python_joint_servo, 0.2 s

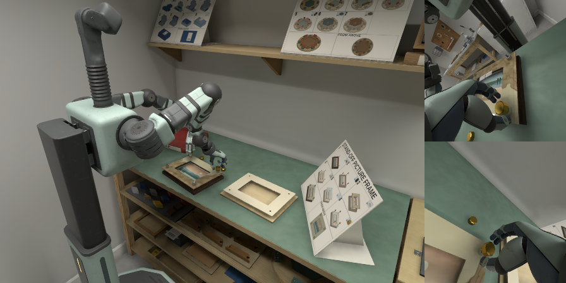R joints 113 7 37 108 54 25 30, 506 -140 933, 0 1 -100, 92 -40 0, 35, tips 12 15 104, 20 63 105, 6 64 105, -8 34 55. L joints 94 1 14 43 -41 -76 -101, 521 77 933, 1 0 -100, 79 61 1, 36, tips 13 -15 104, 20 -64 105, 5 -64 105, -9 -33 55. Torso joints 826. Base. Camera -343 -886 1617, 66 61 -43, 68 -74 -1
right.servo_j([1.968, 0.114, 0.643, 1.885, 0.943, 0.430, 0.531])
right.gripper.move(0.035)
right.move_thumb(0.012, 0.015, 0.104)
right.move_index(0.020, 0.063, 0.105)
right.move_middle(0.006, 0.064, 0.105)
right.move_ring(-0.008, 0.034, 0.055)
left.servo_j([1.632, 0.009, 0.239, 0.743, -0.723, -1.318, -1.756])
left.gripper.move(0.036)
left.move_thumb(0.013, -0.015, 0.104)
left.move_index(0.020, -0.064, 0.105)
left.move_middle(0.005, -0.064, 0.105)
left.move_ring(-0.009, -0.033, 0.055)
torso.move(0.826)
base.move(0.000, 0.000, 0.000)

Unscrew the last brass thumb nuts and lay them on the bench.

right.servo_j([1.907, 0.012, 0.711, 1.738, 1.166, 0.228, 0.866])
right.move_thumb(0.012, 0.016, 0.104)
left.servo_j([1.510, -0.071, 0.302, 0.476, -0.644, -1.637, -2.025])
left.move_index(0.020, -0.063, 0.105)
left.move_ring(-0.009, -0.034, 0.054)
